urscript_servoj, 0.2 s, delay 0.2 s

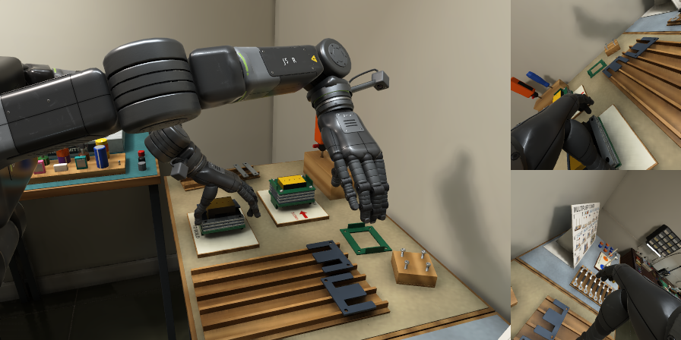R joints 113 18 -116 50 78 -104 112, 630 -308 228, 0 -9 -100, 2 -100 9, 96, tips 15 -21 119, 21 104 124, 4 106 124, -13 115 117, -28 110 98. L joints 85 14 -95 105 38 -84 90, 477 -43 60, 7 -1 -100, -99 10 -7, 96, tips 16 20 118, 21 -113 120, 4 -99 125, -13 -114 118, -28 -111 98. Torso joints 256. Base. Camera 321 -784 529, 26 87 -42, 96 -28 0
servoj([1.9667, 0.3207, -2.0273, 0.8792, 1.3602, -1.8219, 1.9573]) # right
rq_move(0) # right
set_thumb([0.015, -0.021, 0.119]) # right
set_index([0.021, 0.104, 0.124]) # right
set_middle([0.004, 0.106, 0.124]) # right
set_ring([-0.013, 0.115, 0.117]) # right
set_little([-0.028, 0.110, 0.098]) # right
servoj([1.4786, 0.2525, -1.6601, 1.8359, 0.6644, -1.4592, 1.5700]) # left
rq_move(0) # left
set_thumb([0.016, 0.020, 0.118]) # left
set_index([0.021, -0.113, 0.120]) # left
set_middle([0.004, -0.099, 0.125]) # left
set_ring([-0.013, -0.114, 0.118]) # left
set_little([-0.028, -0.111, 0.098]) # left
set_torso([0.256])
set_base([0.000, 0.000, 0.0000])

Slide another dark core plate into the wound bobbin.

servoj([1.8122, 0.3326, -2.0328, 0.9096, 1.3107, -1.7165, 2.0713]) # right
set_thumb([0.016, -0.023, 0.117]) # right
set_index([0.021, 0.116, 0.118]) # right
set_middle([0.004, 0.116, 0.119]) # right
set_ring([-0.013, 0.117, 0.115]) # right
set_little([-0.028, 0.114, 0.095]) # right
servoj([1.5358, 0.3936, -1.6478, 1.9125, 0.7331, -1.3297, 1.4071]) # left
set_middle([0.004, -0.098, 0.125]) # left
